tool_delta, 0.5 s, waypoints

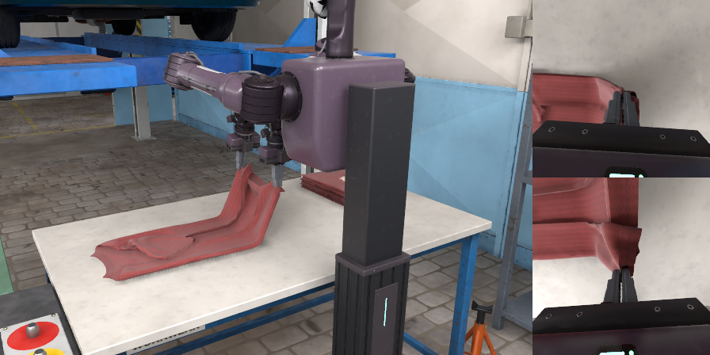R 33 487 1488, 0 100 0, 85 0 52, 2. L -93 486 1688, -12 97 22, 86 -1 52, 3. Base. Camera 681, 0 30 95, 100 0 0

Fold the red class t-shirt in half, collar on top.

R500472476501500500498 L507473477501499499498 B500501500
